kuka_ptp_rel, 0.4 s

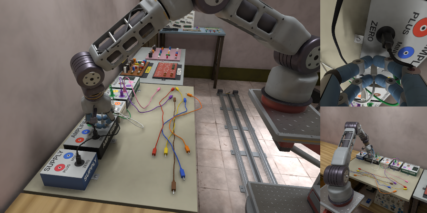R joints -21 59 68 -26 59 21, 936 165 85, 9 -37 -92, 97 26 -1, 0, tips 18 -8 144, 18 6 144, -18 9 146, -18 -9 146. Torso joints 467. Base. Camera 659 776 514, 9 -86 -49, -99 -11 2

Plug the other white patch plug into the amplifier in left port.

PTP_REL {A1 -0.03, A2 -1.30, A3 0.19, A4 0.29, A5 1.00, A6 -0.53}
GRIP(20.2)
SET_thumb({thumb_x 0.0, thumb_y -3.7, thumb_z 0.9})
SET_index({index_x 0.0, index_y 5.2, index_z 2.1})
SET_middle({middle_x 0.0, middle_y 5.7, middle_z 1.7})
SET_ring({ring_x 0.0, ring_y -5.8, ring_z 1.7})
